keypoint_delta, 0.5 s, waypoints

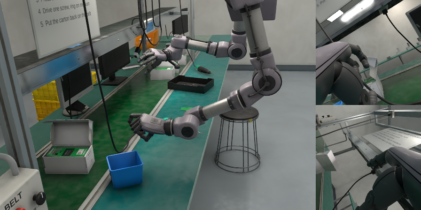R -94 391 1542, -81 50 -29, -15 -67 -73, 96, tips 15 -12 123, 26 105 124, 5 106 125, -11 40 66, -27 38 60. L -124 539 1118, -73 63 27, 65 76 -2, 30, tips 15 -15 108, 24 -77 109, 5 -43 74, -11 -40 66, -27 -38 60. Base. Camera 660, -2 36 93, 100 6 0

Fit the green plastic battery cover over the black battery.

R500508500t500500500i500500500m500500500r500500500l500500500 L499509500502500500502500500t500500500i500500500m500500500r500500500l500500500
